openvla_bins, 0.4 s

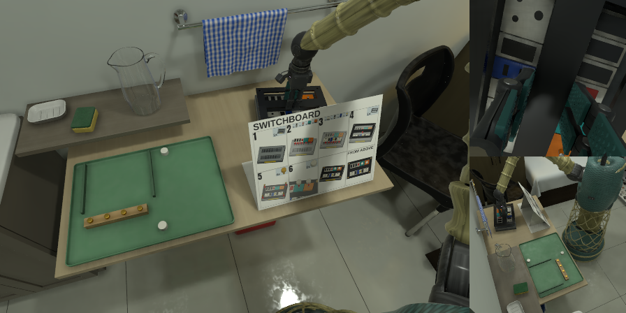R 221 -217 1013, 0 57 82, -6 -82 57, 39. Base. Camera 800, 0 -57 -82

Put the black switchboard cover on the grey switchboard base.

127 131 131 128 128 128 74 128 128 128
